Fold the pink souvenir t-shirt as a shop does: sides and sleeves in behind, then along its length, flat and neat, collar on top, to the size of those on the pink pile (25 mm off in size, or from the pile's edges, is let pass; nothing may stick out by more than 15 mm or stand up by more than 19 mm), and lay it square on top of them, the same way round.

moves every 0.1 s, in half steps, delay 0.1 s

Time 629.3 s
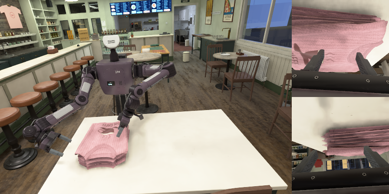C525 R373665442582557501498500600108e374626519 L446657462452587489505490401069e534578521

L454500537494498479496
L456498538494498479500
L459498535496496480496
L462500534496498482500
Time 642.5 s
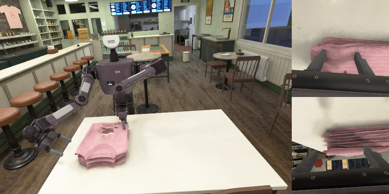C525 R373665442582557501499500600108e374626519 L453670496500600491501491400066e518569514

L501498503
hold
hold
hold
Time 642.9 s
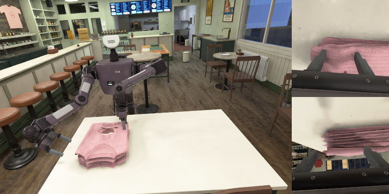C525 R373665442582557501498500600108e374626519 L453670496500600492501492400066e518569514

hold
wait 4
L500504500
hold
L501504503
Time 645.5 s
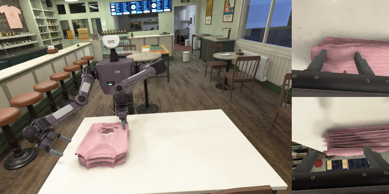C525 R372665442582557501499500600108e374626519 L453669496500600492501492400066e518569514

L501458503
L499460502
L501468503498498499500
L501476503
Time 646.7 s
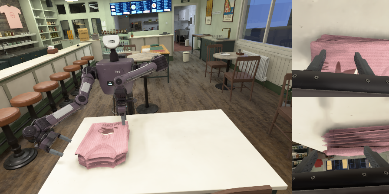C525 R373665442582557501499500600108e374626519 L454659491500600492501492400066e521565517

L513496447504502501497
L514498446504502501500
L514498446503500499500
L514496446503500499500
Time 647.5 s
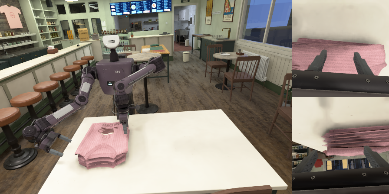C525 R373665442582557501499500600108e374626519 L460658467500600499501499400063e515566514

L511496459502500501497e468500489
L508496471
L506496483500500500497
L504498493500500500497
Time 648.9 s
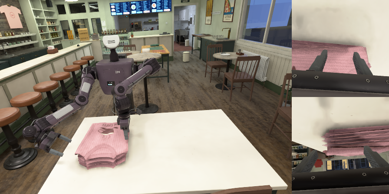C525 R373665442582557501499500600108e374626519 L462658453500600500501500400060e507567511

L507502465
L507502473
L504500480
hold
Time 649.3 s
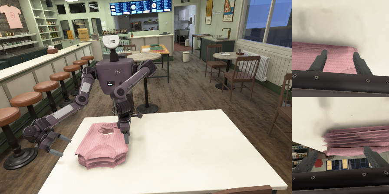C525 R372665442582557501499500600108e374626519 L464658445500600500500500400060e501569509

L502498501
hold
hold
L506502502
L509506503500498500496
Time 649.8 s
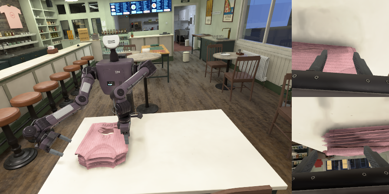C525 R373665442582557501498500600108e374626519 L464658445500600500500500400060e500569509

L516512503
L520518502500500500491
L520522502
L516524503
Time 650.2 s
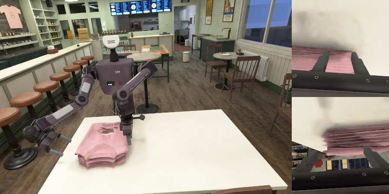C525 R373665442582557501499500600108e374626519 L467662444500600500501500400051e502571509

L511526504
L509528503
L505530504
L503530503498500499500
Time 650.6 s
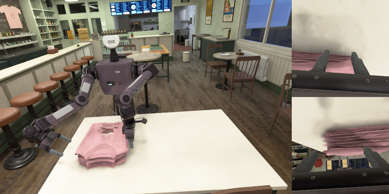C525 R373665442582557501499500600108e374626519 L470668445500600500501500400051e504574508

L497526503
L492520504
L489512503
L491506503
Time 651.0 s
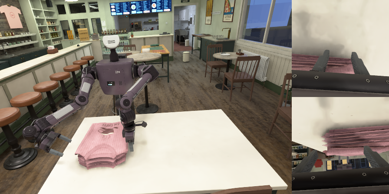C525 R373665442582557501499500600108e374626519 L469673445500600500501500400051e503577507

L491502503
L492500504
L492498504
L491498501
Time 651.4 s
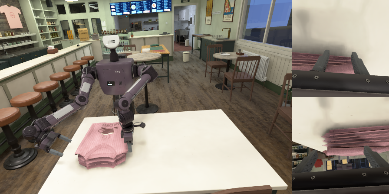C525 R373665442582557501499500600108e374626519 L467674445500600500501500400051e502578507

L491498501
L492498504
L492498504
L492498504
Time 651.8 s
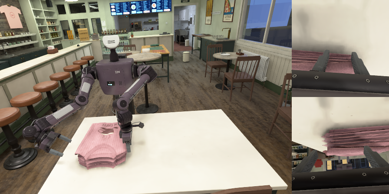C525 R373665442582557501499500600108e374626519 L464674445500600500501500400051e500578507

L492498504
L492500504
L493500502
L493498502
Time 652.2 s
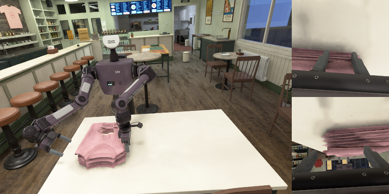C525 R373665442582557501499500600108e374626519 L463674445500600500501500400051e499578506

L495498503
L497498503e484502497
L499500504e486502498
Le488502498
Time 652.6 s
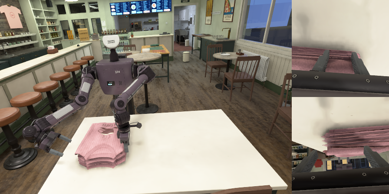C525 R373665442582557501498500600108e374626519 L461674444500600500501500400051e498578506

hold
hold
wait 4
L505498504
L509496503
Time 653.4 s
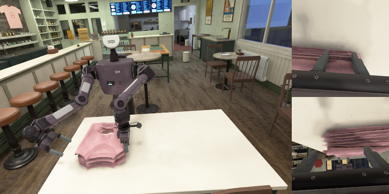C525 R373665442582557501499500600108e374626519 L461674444500600500501500400051e497578506

L516492503
L520490504
L517484506501500503500
L511478504
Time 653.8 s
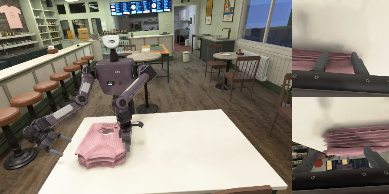C525 R372665442582557501499500600108e374626519 L465673445500600500501500400051e500577507

L508470503500500500500
L503466503501500498503
L501468504500500500500
L499470504500500500506
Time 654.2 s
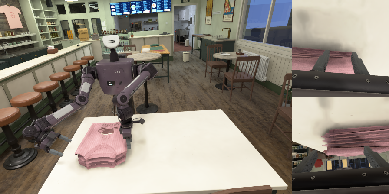C525 R373665442582557501499500600108e374626519 L466666445500600500501500400051e501574508

L495472503
L489474503500500500503
L487476502
L487478502
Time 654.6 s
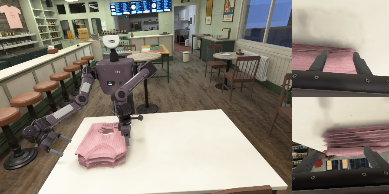C525 R373665442582557501498500600108e374626519 L464661445500600500501500400060e501571508

L491484503
L494490504
hold
hold
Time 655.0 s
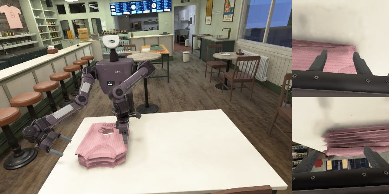C525 R372665442582557501499500600108e374626519 L462658445500600500501500400060e499569509

hold
L505502504
L511504504500500500496
L517510506
L521518507498500499492
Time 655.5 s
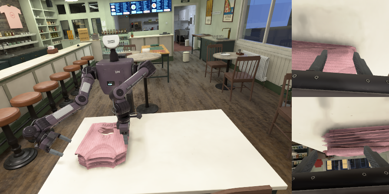C525 R372665442582557501499500600108e374626519 L463659445500600500501500400060e499570509

L522522505
L518524504500500500491
L513526504
L509528503
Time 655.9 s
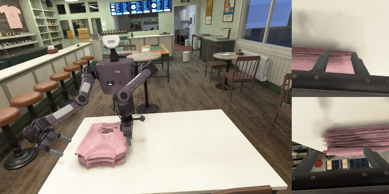C525 R373665442582557501499500600108e374626519 L467664445500600500501500400051e503572509

L507530504
L503530503
L497526503
L492520504
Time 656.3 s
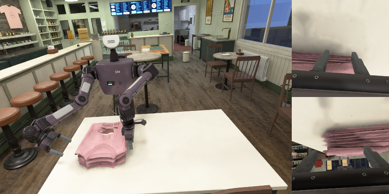C525 R373665442582557501499500600108e374626519 L468671445500600500501500400051e504575508

L491512501
L491506501
L489502503
L486500504
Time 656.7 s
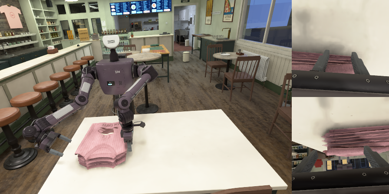C525 R372665442582557501499500600108e374626519 L466674445500600500501500400051e502577507

L486498504
L489498503e480500498
L489498503
L487498502
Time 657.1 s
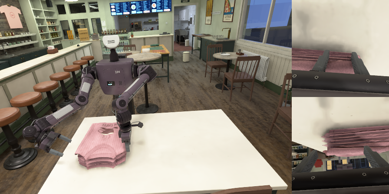C525 R373665442582557501499500600108e374626519 L463674445500600500501500400051e500577507

L488498504
L490498505
L491498503
L489500503
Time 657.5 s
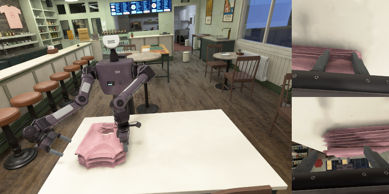C525 R373665442582557501499500600108e374626519 L460673445500600500501500400051e498577506

L489500503
L491498503
L492498504
L495498503
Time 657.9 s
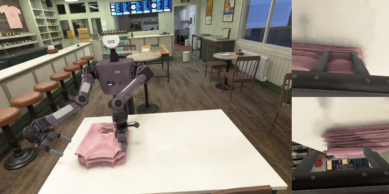C525 R373665442582557501499500600108e374626519 L458674445500600500501500400051e496578506

hold
L499500504
hold
hold
L501498503
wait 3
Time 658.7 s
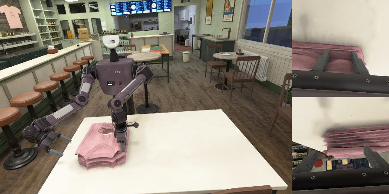C525 R372665442582557501499500600108e374626519 L457674445500600500501500400051e495578506

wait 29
L507498504
L513498504
L520496502
L525494502
L524488504
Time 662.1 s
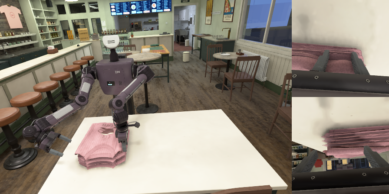C525 R372665442582557501499500600108e374626519 L459673445500600500501500400051e497578506

L522480505
L516468503
L509462503500500500514
L505462504
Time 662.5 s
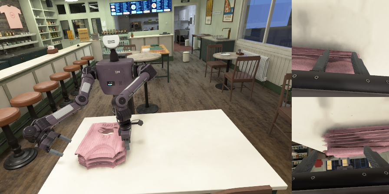C525 R373665442582557501499500600108e374626519 L464669445500600500501500400051e500575507

L499466504500500500531
L491468501
L485470501500500500530
L479472501
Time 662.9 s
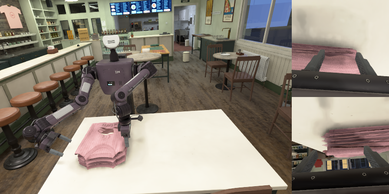C525 R373665442582557501498500600108e374626519 L463662445500600500501500400079e500571508

L479478501500500500506
L482484503
L489490503
L495494503
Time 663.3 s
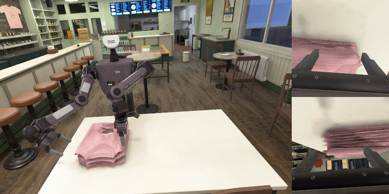C525 R372665442582557501499500600108e374626519 L459657445500600500501500400099e497569508

hold
hold
hold
hold
L501504504500500500492
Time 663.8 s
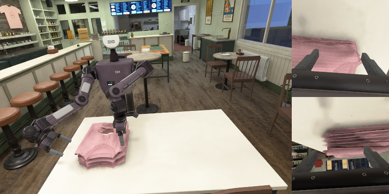C525 R372665442582557501499500600108e374626519 L458656444500600500501500400099e496569508

L500510506500500500478
L498514506
L496518505500500500463
L496520505
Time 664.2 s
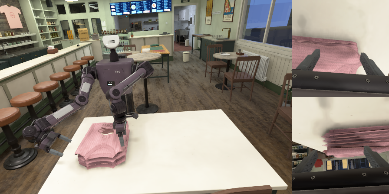C525 R373665442582557501499500600108e374626519 L458659445500600500501500400087e496570508

L496520505500500500475
L498516506e487508496
L499510504
L499504504
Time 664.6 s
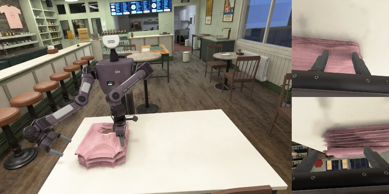C525 R373665442582557501498500600108e374626519 L457663445500600500501500400055e495572507

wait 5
L503498503
hold
hold
hold
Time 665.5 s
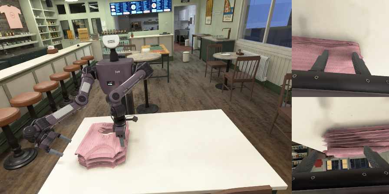C525 R372665442582557501499500600108e374626519 L457663445500600500501500400055e495572507

L501500503
L499504504
L497508503
L497510503
L499510502
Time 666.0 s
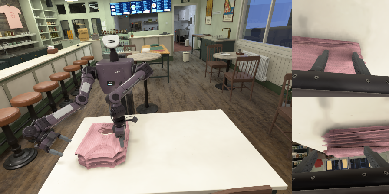C525 R372665442582557501499500600108e374626519 L456665445500600500501500400055e495573507

L499510504
L499510504
L497510503
L497508501
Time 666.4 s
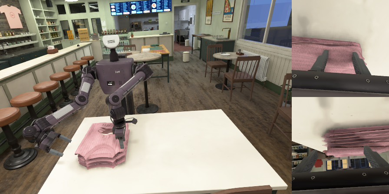C525 R372665442582557501499500600108e374626519 L456667445500600500501500400055e494574507

L499508502
L499510504
L499510504
L499510504
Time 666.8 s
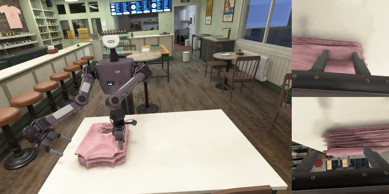C525 R372665442582557501499500600108e374626519 L455670445500600500501500400055e494576506

L501512504
L501512504
L501512503
L501512503
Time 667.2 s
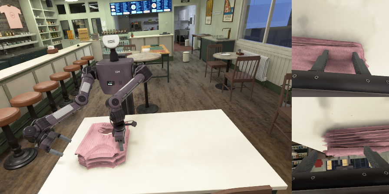C525 R372665442582557501499500600108e374626519 L454672445500600500501500400055e493577506

L501498503
hold
L501502503
hold
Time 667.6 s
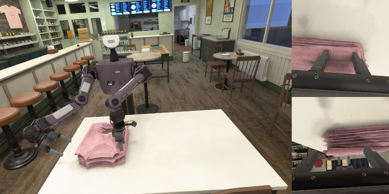C525 R372665442582557501498500600108e374626519 L454672445500600501501501400055e493577506

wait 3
L503504503
hold
L501506504
hold
L503506503
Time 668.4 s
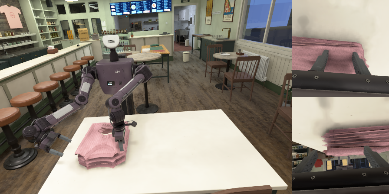C525 R372665442582557501499500600108e374626519 L454672445500600500501500400055e493577506

L503508503
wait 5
L503498503
L503490503
L501476504
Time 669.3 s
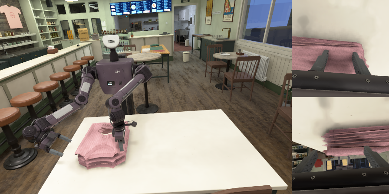C525 R372665442582557501499500600108e374626519 L455671445500600500501500400055e493577506

L501464504
L501462509
L504466514
L505470523
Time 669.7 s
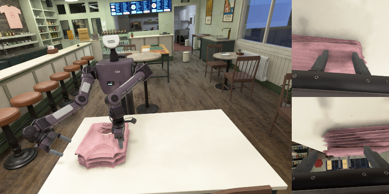C525 R372665442582557501499500600108e374626519 L454665446500600500501500400055e494574507

L503474535
L505478544498500499500
L506482546
L504488539
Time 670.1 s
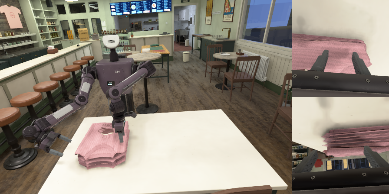C525 R372665442582557501498500600108e374626519 L455660452500600499501499400055e501569509

L503494528
L501496515
L502498507
hold
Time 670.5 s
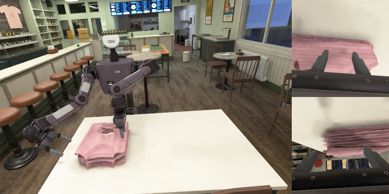C525 R373665442582557501498500600108e374626519 L456658458500600499501499400055e506568510

hold
L500500513
L501502523
L501502534e513496504
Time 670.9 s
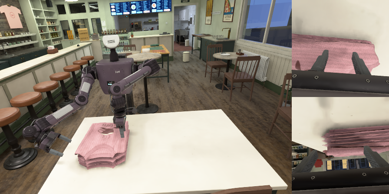C525 R372665442582557501499500600108e374626519 L456658460500600499501499400055e506568511

L501502542502500501500e517498506
L500504546e519500506
L500504546
L500502538
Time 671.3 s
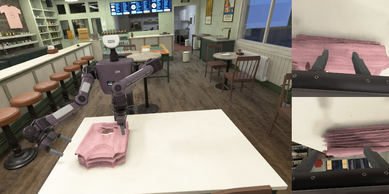C525 R373665442582557501498500600108e374626519 L456659468500600500501500400055e511567512

L501500528
L501500515
hold
hold
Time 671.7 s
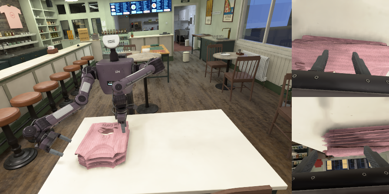C525 R373665442582557501499500600108e374626519 L456660473500600500501500400055e514567513

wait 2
L499508502
L499518502499498502500
L501522503
L501520503
